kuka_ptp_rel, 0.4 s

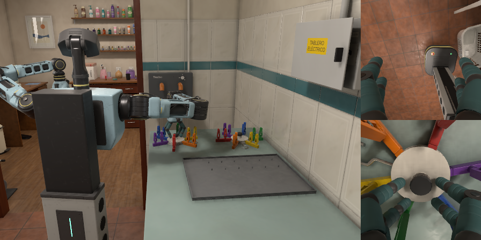R joints 72 64 -75 97 -97 91 101, 483 -329 41, -1 0 -100, -37 93 1, 44, tips 18 -31 131, 19 29 131, -19 25 129, -19 -24 129. L joints 140 65 -120 113 114 -97 134, 407 283 225, 0 0 -100, 0 -100 0, 112, tips 19 66 131, 19 -66 131, -19 -66 131, -19 66 131. Torso joints 703. Base. Camera -1050 -517 582, 95 10 -28, 10 -100 -1

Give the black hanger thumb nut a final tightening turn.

R: PTP_REL {A1 3.03, A2 0.45, A3 2.01, A4 0.85, A5 2.07, A6 4.55, A7 0.30}
R: GRIP(42.4)
R: SET_thumb({thumb_x 0.6, thumb_y 2.5, thumb_z 0.2})
R: SET_index({index_x 0.0, index_y -1.4, index_z 0.0})
R: SET_middle({middle_x 0.0, middle_y 1.2, middle_z 0.3})
R: SET_ring({ring_x 0.0, ring_y -1.2, ring_z 0.3})
